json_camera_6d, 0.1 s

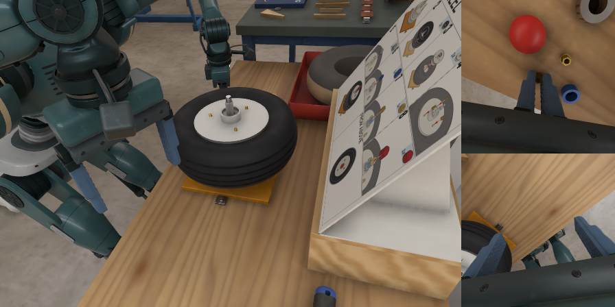R -117 29 405, 11 75 65, -73 50 -46, 97. L -17 -163 980, 10 75 65, 0 65 -76, 9. Base. Camera 529, -10 -75 -65
{"right": {"position": [-0.117, 0.029, 0.405], "rotation": [0.672, 0.425, -0.606, -0.732, 0.502, -0.461], "gripper": 0.097}, "left": {"position": [-0.017, -0.163, 0.980], "rotation": [0.995, -0.075, -0.066, -0.001, 0.652, -0.758], "gripper": 0.009}, "base": [0.000, 0.000, 0.000]}

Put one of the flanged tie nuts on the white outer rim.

{"right": {"position": [-0.117, 0.029, 0.405], "rotation": [0.673, 0.425, -0.606, -0.732, 0.502, -0.461], "gripper": 0.097}, "left": {"position": [-0.020, -0.184, 0.962], "rotation": [0.994, -0.109, -0.026, 0.051, 0.647, -0.760], "gripper": 0.000}, "base": [0.000, 0.000, 0.000]}
